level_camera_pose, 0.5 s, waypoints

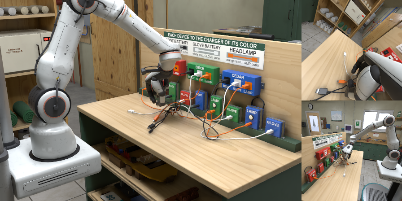R 17 490 1508, 8 99 6, -40 -3 92, 12, tips 24 43 154, 25 91 157, 9 62 105, -14 57 93, -31 55 85. Base. Camera 570, -1 30 95, 100 2 0
R504623627508599506460497592012t500500500i500500500m500500500r500500500l500500500 B500500500

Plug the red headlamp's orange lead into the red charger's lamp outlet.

R503627627505600504441499581012t500500501i499500501
